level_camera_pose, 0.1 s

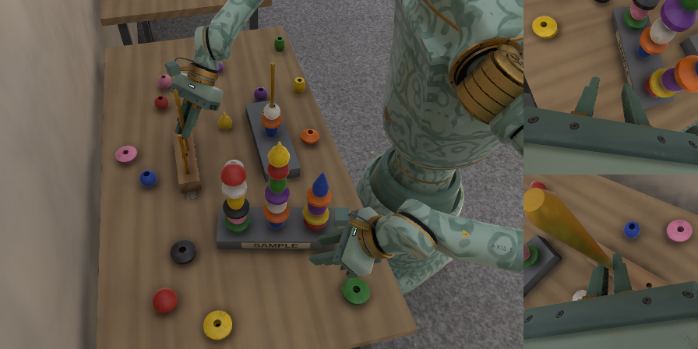R -184 688 682, -37 77 -53, -81 1 58, 9. L 110 700 377, -58 77 25, 40 1 91, 34. Base. Camera 826, 0 78 62, 100 0 0
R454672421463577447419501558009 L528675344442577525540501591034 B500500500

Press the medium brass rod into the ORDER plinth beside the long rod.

R459669417460577450423501564000 L519665347440577522535500594034
